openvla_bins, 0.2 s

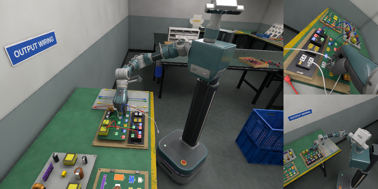R -98 103 883, 7 88 47, -15 48 -87, 0, tips 15 37 124, 16 54 126, 6 44 68, -10 41 60, -22 41 54. Base. Camera 1425, 5 -84 -54

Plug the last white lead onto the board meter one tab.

128 127 127 128 128 128 0 128 126 129 128 131 129 128 128 128 128 128 128 128 128 128 128 128 128
